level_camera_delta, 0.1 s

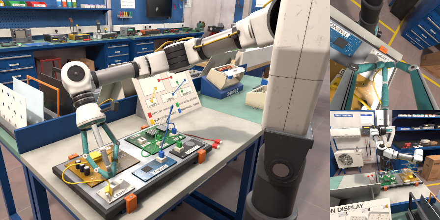R -142 429 595, 38 83 -42, -64 -9 -76, 0, tips 0 -6 199, 3 2 199, -6 3 200. Base. Camera 1377, 1 37 93, 100 -2 0

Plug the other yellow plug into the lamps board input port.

R499501498498505497505t500494500i506503500m496503499
